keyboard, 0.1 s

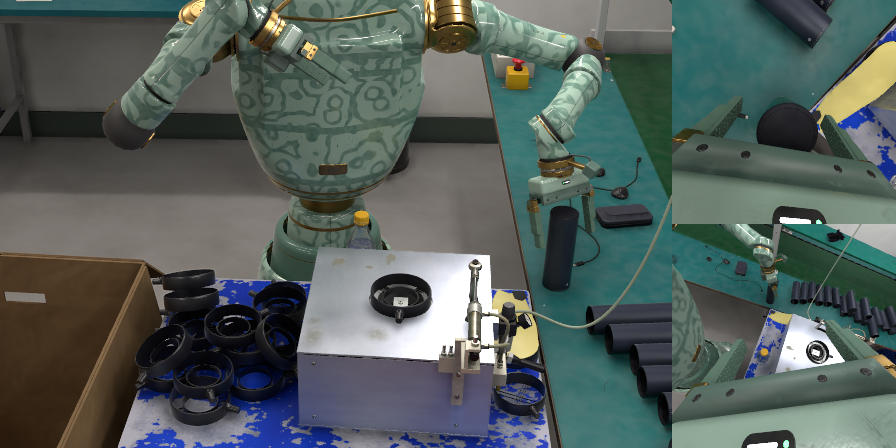R -9 744 1730, 80 61 0, 30 -40 -86, 110. L 443 1101 1789, 17 94 -29, -89 2 -46, 110. Camera 1222, 0 52 86, 100 0 0

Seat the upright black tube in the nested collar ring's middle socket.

L> f1 x40
